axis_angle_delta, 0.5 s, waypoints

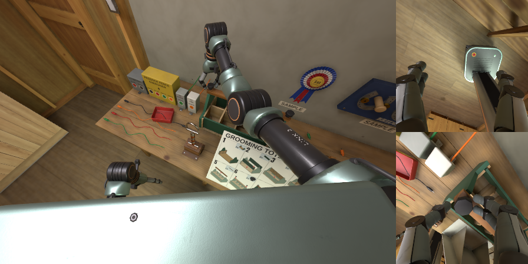R 673 -103 257, 0 -1 -100, 31 -95 0, 41, tips 0 -29 145, 12 29 147, -12 29 146. L 251 255 29, 0 0 -100, 0 -100 0, 126, tips 0 75 145, 12 -74 147, -12 -74 147. Base. Camera 120 -3 742, 50 -3 -87, -6 -100 0

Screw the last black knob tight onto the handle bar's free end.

right position: -0.1 -0.1 0.1; rotation: 0.00 0.00 1.00 64.0; gripper: 4.1; thumb: 0.0 0.1 0.0; index: 0.0 0.0 0.0; middle: 0.0 0.0 0.0
left position: 0.1 0.1 0.0; rotation: 0.94 -0.34 -0.01 0.1
base: 0.0 0.0 0.0
